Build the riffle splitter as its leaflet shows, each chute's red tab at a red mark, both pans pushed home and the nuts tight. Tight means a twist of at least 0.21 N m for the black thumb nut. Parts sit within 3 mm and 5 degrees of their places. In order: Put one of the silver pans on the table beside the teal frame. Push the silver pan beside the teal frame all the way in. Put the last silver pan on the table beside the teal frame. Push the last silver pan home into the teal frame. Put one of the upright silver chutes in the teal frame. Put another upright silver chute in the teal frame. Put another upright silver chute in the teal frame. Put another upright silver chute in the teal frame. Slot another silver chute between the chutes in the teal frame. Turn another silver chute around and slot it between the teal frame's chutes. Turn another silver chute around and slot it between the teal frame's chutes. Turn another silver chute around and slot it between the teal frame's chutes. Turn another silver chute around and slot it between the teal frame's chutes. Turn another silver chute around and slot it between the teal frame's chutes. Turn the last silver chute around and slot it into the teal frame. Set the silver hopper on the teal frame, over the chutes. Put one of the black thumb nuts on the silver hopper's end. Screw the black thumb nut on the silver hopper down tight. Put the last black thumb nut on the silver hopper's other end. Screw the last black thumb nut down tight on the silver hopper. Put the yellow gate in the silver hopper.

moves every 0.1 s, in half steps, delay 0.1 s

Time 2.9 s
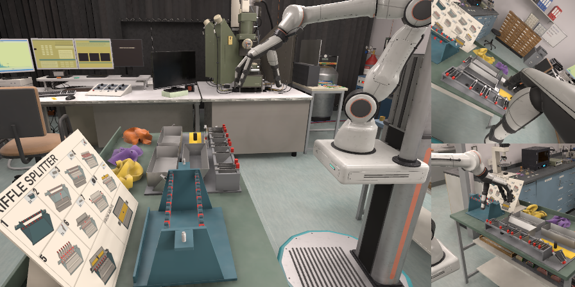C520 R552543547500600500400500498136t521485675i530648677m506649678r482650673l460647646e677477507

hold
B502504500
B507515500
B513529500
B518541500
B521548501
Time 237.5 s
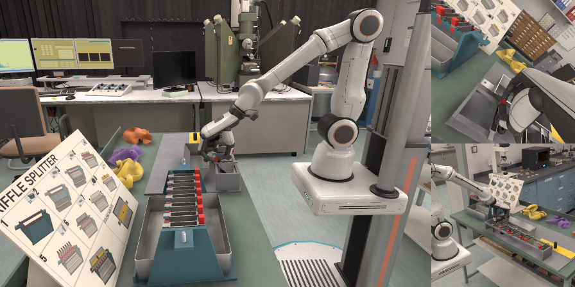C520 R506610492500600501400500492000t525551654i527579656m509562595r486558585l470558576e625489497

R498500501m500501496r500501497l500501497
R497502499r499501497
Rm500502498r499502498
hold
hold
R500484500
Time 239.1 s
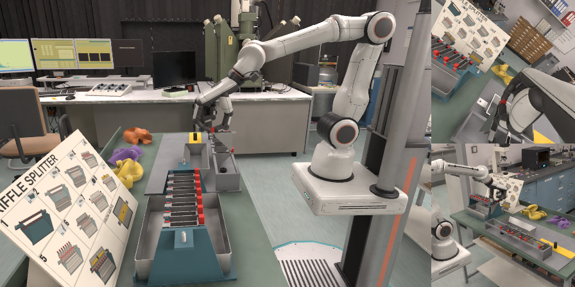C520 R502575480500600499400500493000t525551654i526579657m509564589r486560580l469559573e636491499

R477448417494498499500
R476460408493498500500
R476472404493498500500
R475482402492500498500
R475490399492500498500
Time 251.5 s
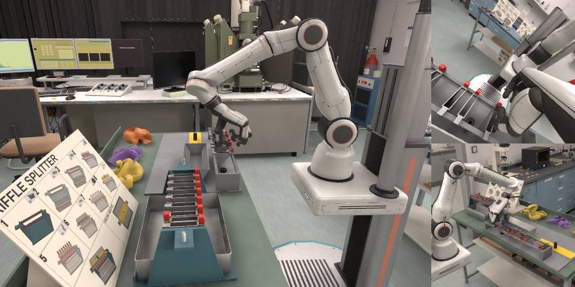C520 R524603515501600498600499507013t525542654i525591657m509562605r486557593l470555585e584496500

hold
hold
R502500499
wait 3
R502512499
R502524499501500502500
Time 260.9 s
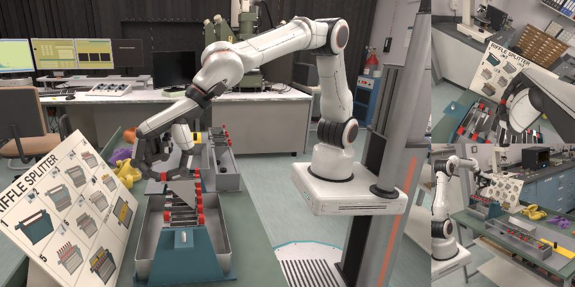C520 R475576391500598481400499493000t525550654i526578656m509564589r486561580l469559572e588498474

R501504509
R501504509501500502500
R500504504
R503504498506500501500
R503506491512500500500
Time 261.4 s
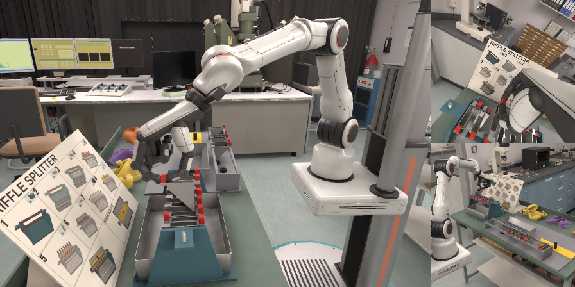C520 R474578393500598482400498493000t525550654i526578656m509564589r486561580l469559572e588498474

R503504486516500502500
R502504489514500503500
R505502492510500501500
hold
hold
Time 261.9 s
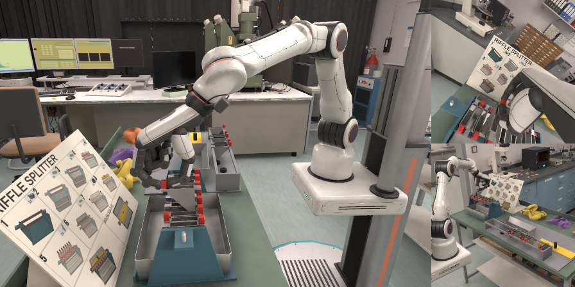C520 R475580390499600493400499493000t525550654i526578656m509564589r486561580l469559572e586500469

hold
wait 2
R503504498506498501500
R503514493511498502500
R503528491511500502500
R504536495508500502500
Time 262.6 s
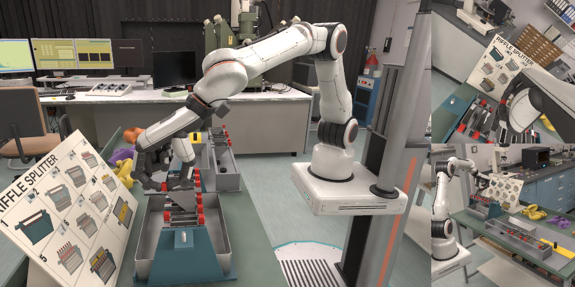C520 R475582389499600497400498492000t525550654i526578656m509564589r486561580l469559572e585501467

R507536500
R508528502
R508520502
R506516501
R503512501
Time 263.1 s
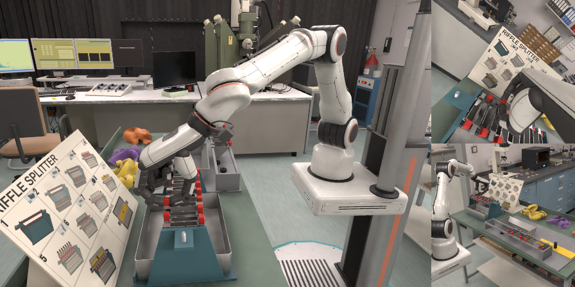C520 R476591389498600501400498492000t525550654i526578656m509564589r486561580l469559572e584503465

R502510503
R502506503
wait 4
Rt501504499i501496498
Rt500500499i500499500
Rt500499500i500501500
Rt500498500i500502500
Rt500498500i500502500
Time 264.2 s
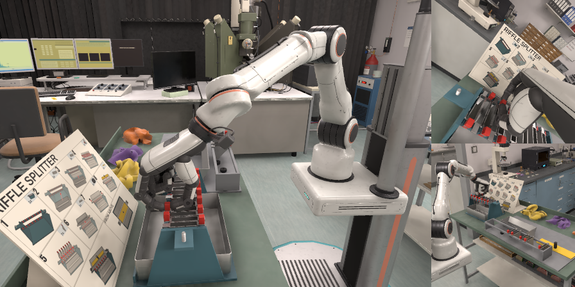C520 R476593389498600501400498492002t524549654i526580657m509564589r486561580l469559572e584503464

Rt500497500i499503500
Rt500492501i499509500m500498506r500497504l501497503
Rt500491501m500497510r500496505l501497505
Rt500492502m500498511r500497509l501498508
Rt500494501m499500509r500499507l501499506
Rt500496501r500500506l501499505
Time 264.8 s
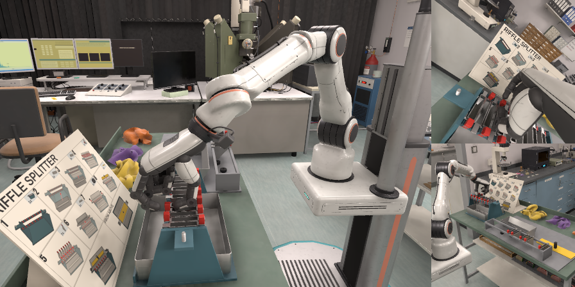C520 R476593389498600501400498492013t524540654i525589657m509561599r486557586l469556578e584503464

Rm500500503r500500503
R504492502t500499501m500500502r500500503l500500503
R504476502t500500501
R505466511500504500500i499502500m500501501
R508468523500514500500t500503500r500500501
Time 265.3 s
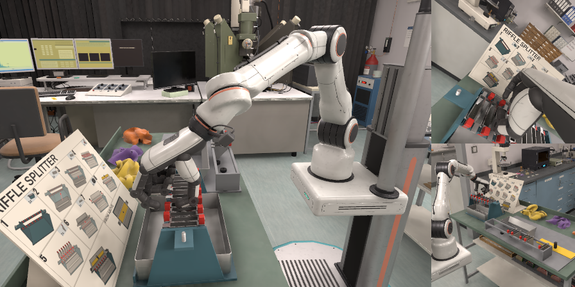C520 R476591389498600501400498492017t524537655i525590657m509561605r486557593l470555584e584503465

R512476537500524500500t500504500
R517480548500530500500
R521482562500534500500
R521484570502536499500
R523486576502538499500
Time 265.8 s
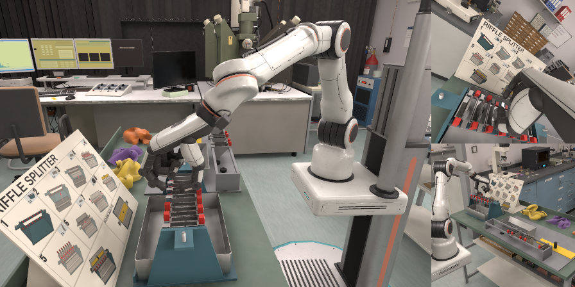C520 R480585399498600501401498515014t524542655i524592657m509562605r486557594l470555585e589499469

R525488579502538499500
R525490575502538499500
R520494561503538498500
R517498551503538498500
R517498551503538498500
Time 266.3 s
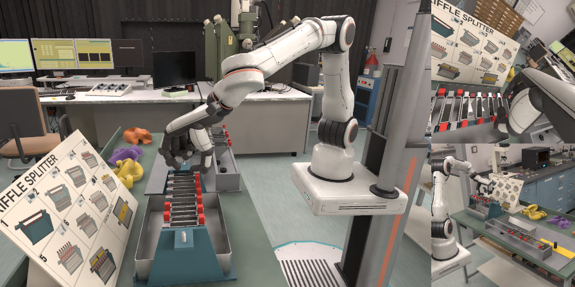C520 R486582418498600501412498548014t524542655i524592657m509562605r486557594l470555585e593496474

R516496554502536499500
R517496556502538499500
R518498557502538499500
R519500559502538496500
R519498562502538496500
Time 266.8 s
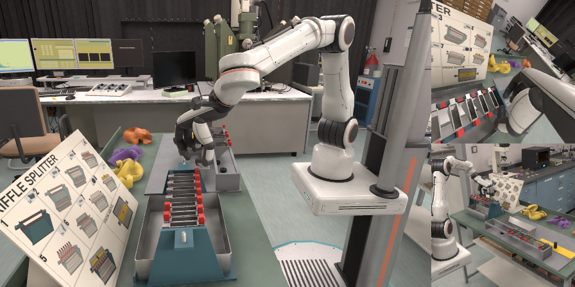C520 R490582432499600501434498575014t524542655i524592657m509562605r486557594l470555585e594495476

R519498562502536499500
R521500562502538499500
R521500562502538499500
R520500563502538499500
R520498563501536497500
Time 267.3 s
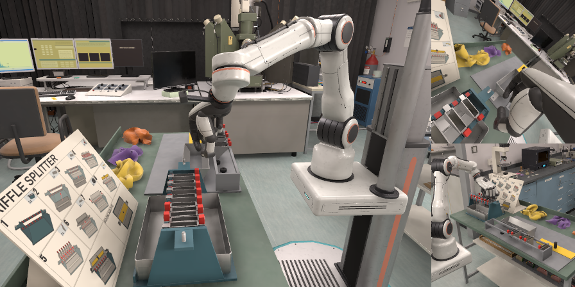C520 R495582448500600501465499594014t524542655i524592657m509562605r486557594l470555585e593495478

R520498563501536497500
R520498563502538499500
R519500562502538499500
R519500562501538497500
R520500563501538497500
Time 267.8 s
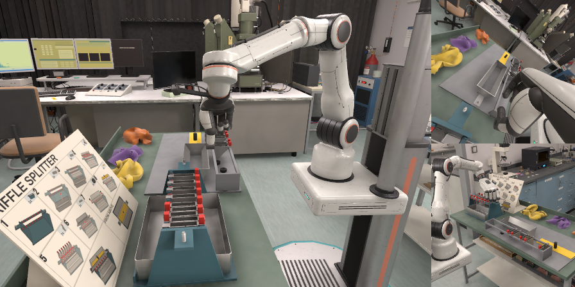C520 R500582465500600501498499600014t524542655i524592657m509562605r486557594l470555585e593494482

R520498563502536499500
R521500562502536499500
R521500562502538499500
R520500563502538499500
R520498563502538499500
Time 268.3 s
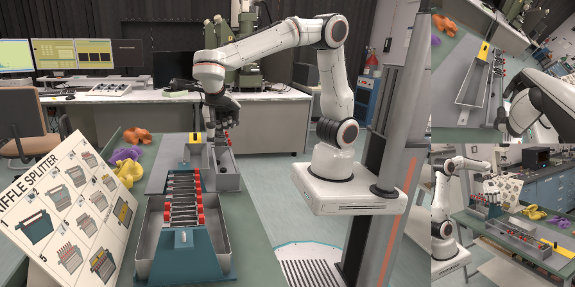C520 R506582481501600500533499594014t524542655i524592657m509562605r486557594l470555585e592494486

R520500561501538497500
R519502559499538498500
R517502556500536500500
R518502553502536499500
R518504550502536499500
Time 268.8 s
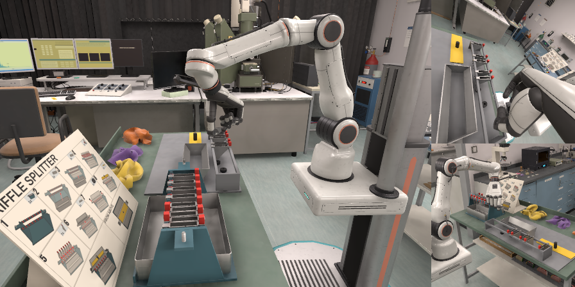C520 R511582497501600499564500577014t524542655i524592657m509562605r486557594l470555585e591494491

R515508550502538499500
R518512553502536499500
R521518565500536500500
R523524573500536500500
R524530570500536500500
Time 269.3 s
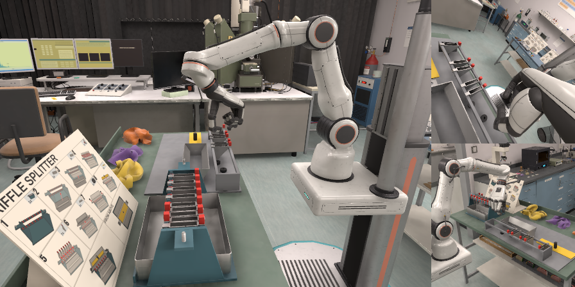C520 R515585512501600500586500550014t524542655i524592657m509562605r486557594l470555585e589494496

R522538564500536500500
R519542559502536499500
R518540553502534499500
R515538545500532500500
R512532533501522502500
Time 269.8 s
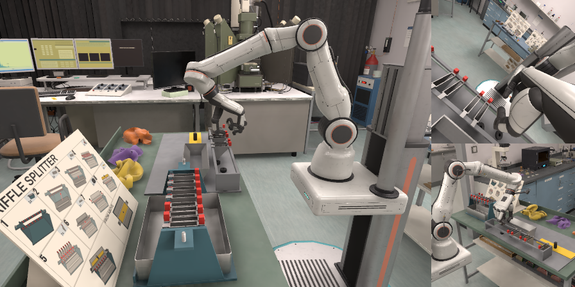C520 R521596529501600499598499518014t524542655i524592657m509562605r486557594l470555585e584496503

R508528519500512500500
R504520507500504500500
hold
R503500501
hold
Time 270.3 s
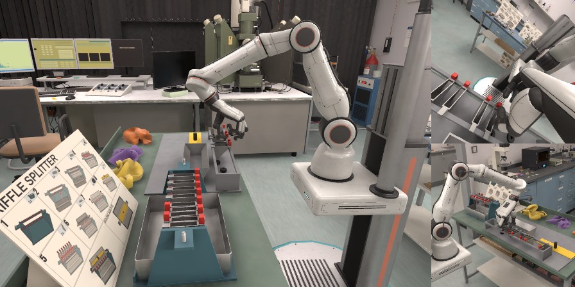C520 R522603534501600499600499506014t524542655i524592657m509562605r486557594l470555585e581498506

hold
R502512499
R503526501501500502500
R503532501
R503526501
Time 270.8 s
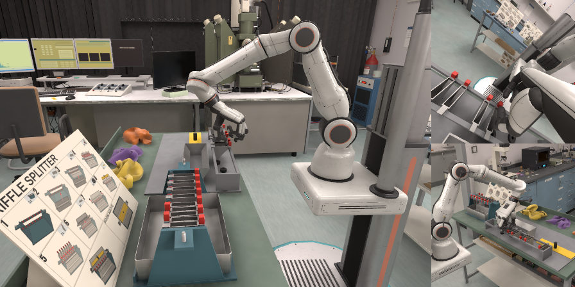C520 R523606534501600500600499506014t524542655i524592657m509562605r486557594l470555585e581498506

R502514499
hold
R503500501
Rt500501500i501496500
Rt500503500i501494500
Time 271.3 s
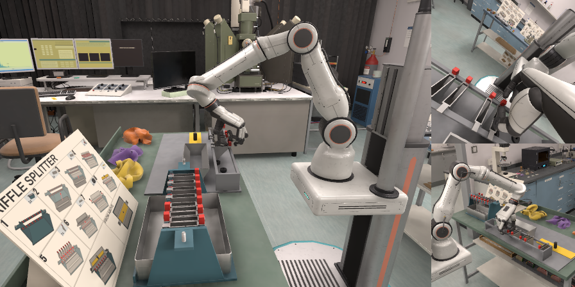C520 R523609534500600500600500506014t524542655i524592657m509562605r486557594l470555585e580498506

Rt500503500
Rt500503500i500494499
Rt500503500i500494499
Rt500503500i501495500
Rt500503500i501495500
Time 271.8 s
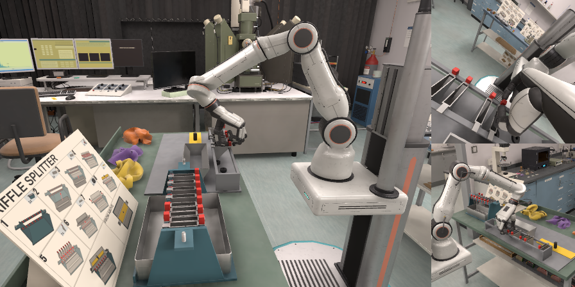C520 R523609534500600500600500506005t524546654i525583657m509562605r486557594l470555585e580498506

Rt500503500i501495500
Rt500499500i500499499
Rt500503499i500497498m500500498r500500498l501500498
Rt501506497i501494496m500499495r500500496l501500496
Rt501509497i501492496r500500496
Rm500500495r500500496l501501496
